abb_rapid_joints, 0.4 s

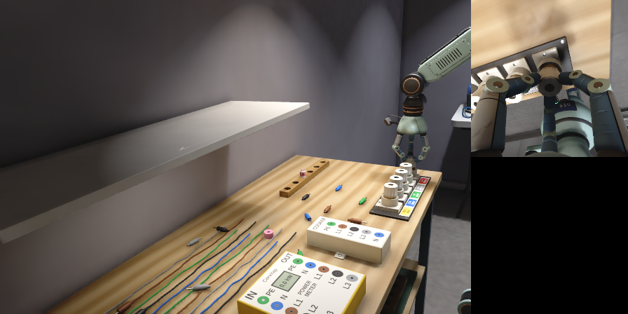R joints 4 -3 120 0 51 133, 347 -28 88, 0 -1 -100, -74 -67 0, 29, tips 0 -22 145, 20 11 146, -20 11 146. Torso joints 164. Base. Camera 100 1254 514, 59 -75 -30, -80 -59 -9
MoveAbsJ [4.2,-2.8,120.1,0.4,51.5,133.4], vmax, fine, tool0;
g_MoveTo 29.3;
Set_thumb [0.0,-22.4,145.3];
Set_index [19.9,11.3,145.5];
Set_middle [-19.6,11.2,145.7];
Set_torso [163.7];
Set_base [0.0,0.0,0.0];

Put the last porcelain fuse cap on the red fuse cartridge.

MoveAbsJ [4.5,-2.7,120.1,0.8,51.4,163.4], vmax, fine, tool0;
g_MoveTo 14.6;
Set_thumb [0.0,-4.8,136.8];
Set_index [-1.4,-1.5,133.5];
Set_middle [0.8,-3.5,133.6];
Set_base [-0.1,0.0,0.0];
